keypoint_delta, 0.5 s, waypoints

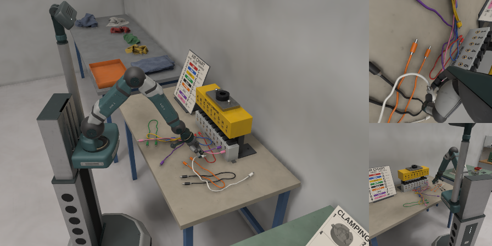R 88 1152 1357, 57 63 -53, 21 51 84, 2, tips 18 34 106, 19 57 107, 7 45 62. Base. Camera 2060, -1 56 83, 100 1 0

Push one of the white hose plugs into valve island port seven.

R530506620540497549523497538t503520488i504481487m500500499 B500500500
